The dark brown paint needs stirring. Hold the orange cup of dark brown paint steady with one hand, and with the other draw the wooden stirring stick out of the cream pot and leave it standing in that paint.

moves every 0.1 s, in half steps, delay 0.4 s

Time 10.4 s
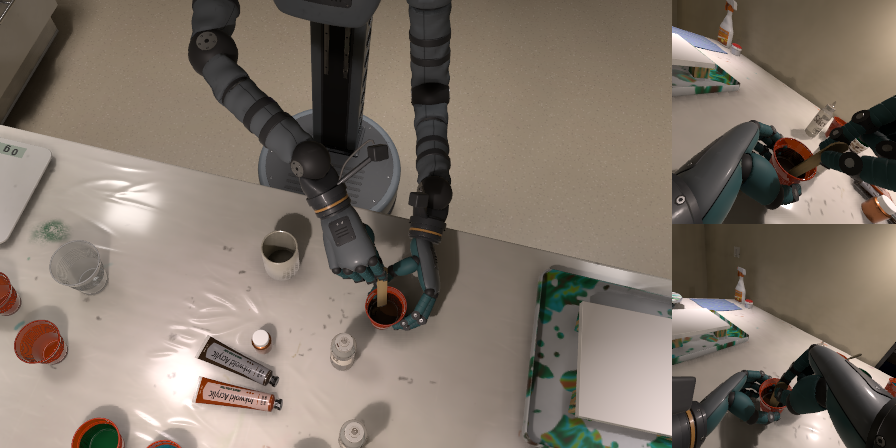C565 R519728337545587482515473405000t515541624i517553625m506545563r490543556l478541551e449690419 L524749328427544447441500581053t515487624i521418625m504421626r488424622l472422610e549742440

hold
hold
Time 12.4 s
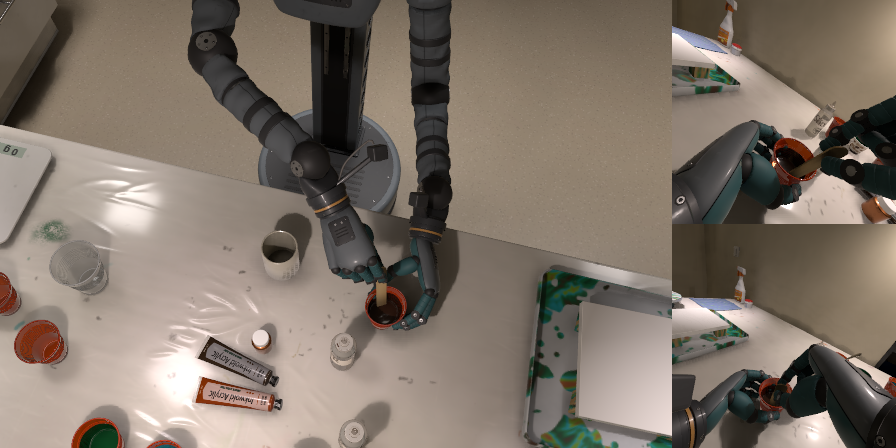C565 R519728337545587482515473405001t515536624i516558625m506545564r490543557l478541552e449690419 L524749328427544447441500581053t515487624i521418625m504421625r488426622l472424610e549742440

R498496506t500497500i499503500m500500502r500500502l501500502
R497486507t500492500i499508500m500500502r500500502
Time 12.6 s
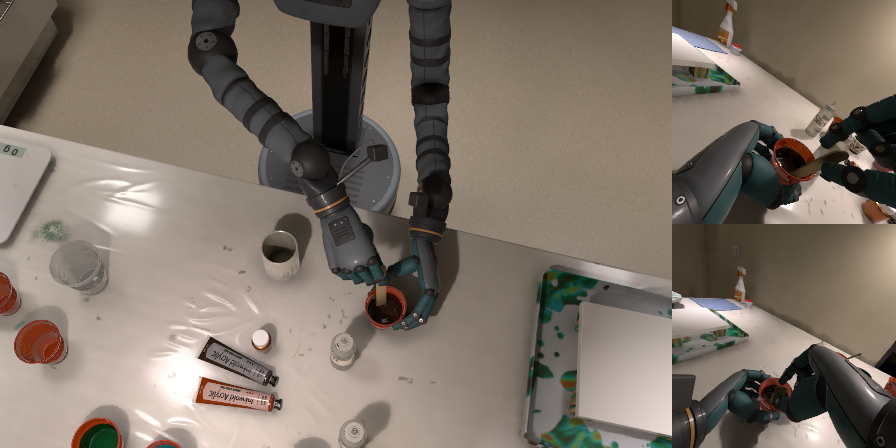C565 R519728337545587482515473405007t515532624i516562625m507544567r490541560l478540555e449690419 L524749328427544447441500581053t515487624i521418625m504421625r488426622l472424610e549742440

R496472509m500500502l500500502
R494456515i500505500r500499501
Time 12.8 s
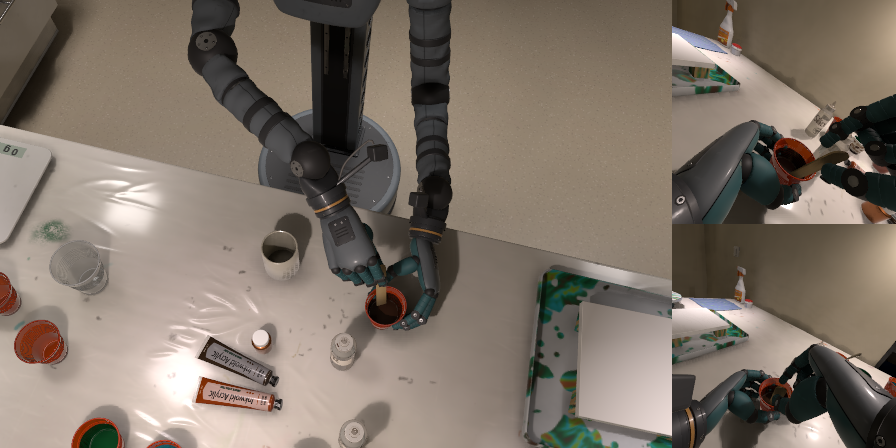C565 R519728337545587482515473405008t515531624i516563625m507544571r490541563l478539556e449690419 L524749328427544447441500581053t515487624i521418625m504421625r488426622l472424610e549742440

R488444523m500500501r500499501
R473442538
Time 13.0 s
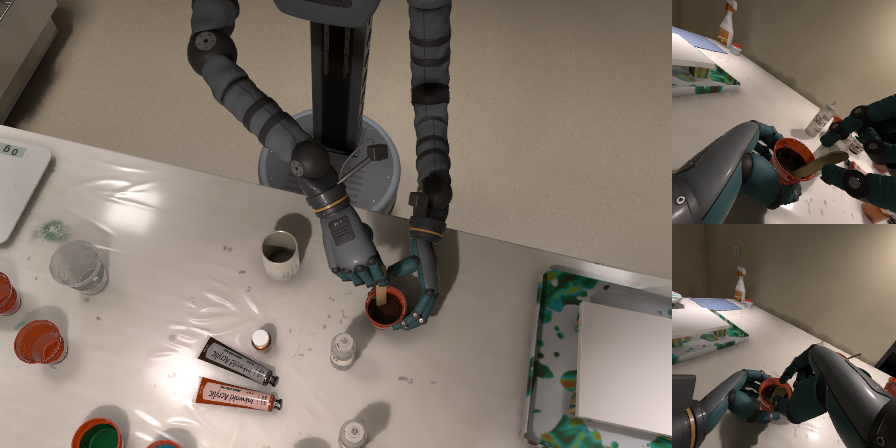C565 R519728337545588482515473405010t515529624i515565625m507544572r490541564l479539558e449690419 L524749328427544447441500581053t515487624i521418625m504421625r488426622l472424610e549742440

R456452553e429474509 L500498500
R444464563e416476518 L501490498
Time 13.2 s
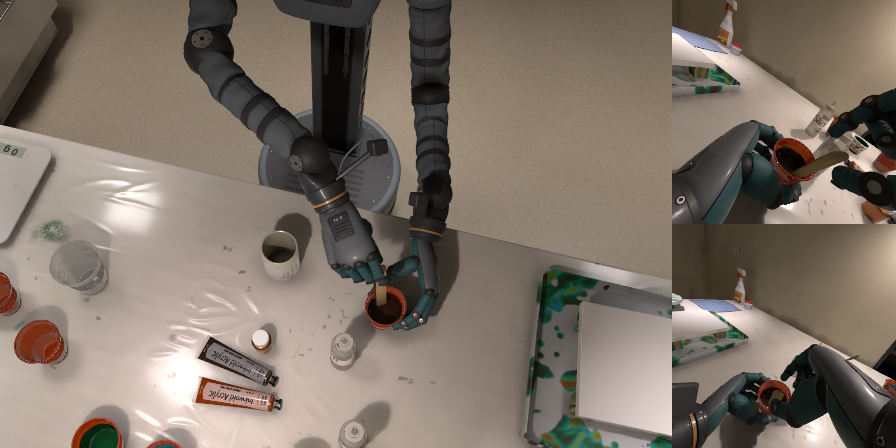C565 R519724338545588482515473405018t515524624i515570626m507544573r490541565l479539559e447688419 L524749328427544447441500581053t515487624i521418625m504421625r488426622l472424610e549742440

R442474564e420488524 L506482492500498500500
R447482558 L518480473
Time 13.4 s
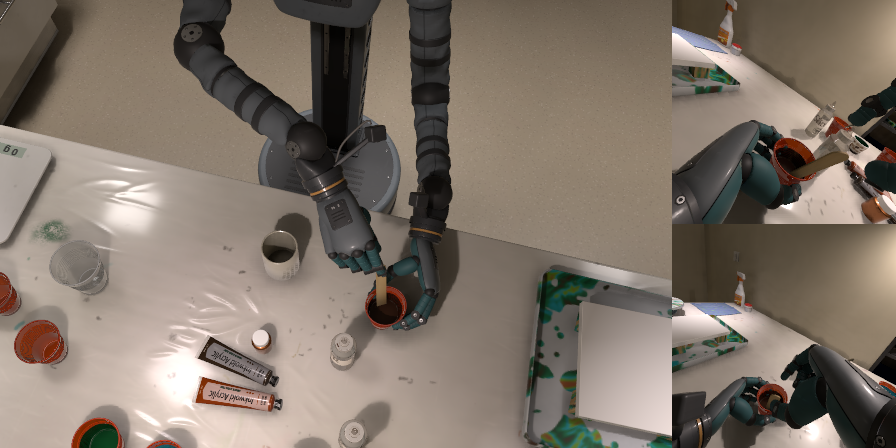C565 R517718340545587482515473405020t515523624i515571626m507544574r490540566l478539559e444686419 L524749328427544447441500581053t515487624i521418625m504421625r488426622l472424610e549742440

R455486548 L529486458500496500500
R469492537 L538492447500494500500
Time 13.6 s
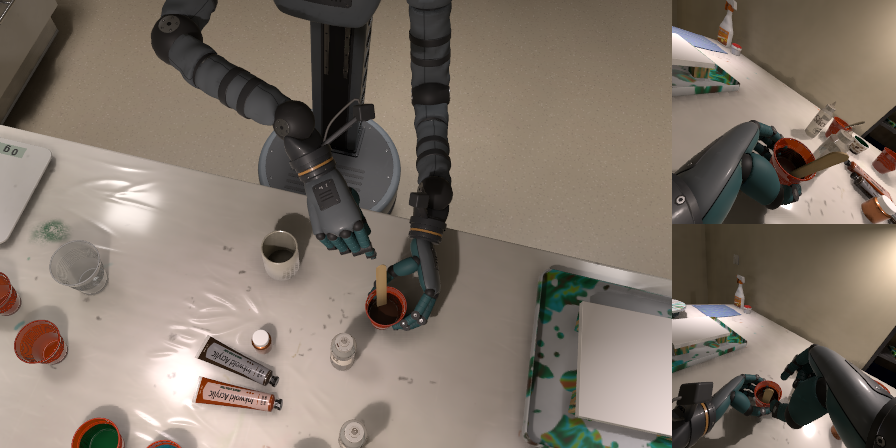C565 R511712346545587481515472405020t515523624i515571626m507544574r490540566l478539559e435683420 L524749328427544447441500581053t515487624i521418625m504421625r488426622l472424610e549742440

R481494524 L541496439500494500500
R490498513 L542498438500494500500
